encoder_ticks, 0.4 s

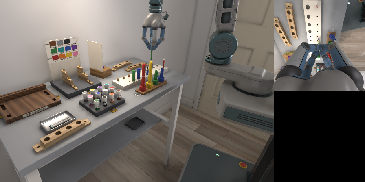R joints 9 -19 -1 109 1 72 -112, 536 25 179, 0 0 -100, -52 85 0, 1, tips 0 -9 157, 9 0 157, 0 11 157, -11 0 157. Torso joints 499. Base. Camera 173 850 408, 41 -77 -48, -87 -49 4
2156,1827,2038,3284,2057,2868,771,1,0,-9,157,9,0,157,0,11,157,-11,0,157,499,0,0,2048

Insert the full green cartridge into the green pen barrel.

2075,1781,1944,3387,2053,2861,901,0,0,3,150,-11,0,144,0,-10,144,9,0,145,499,0,0,2048
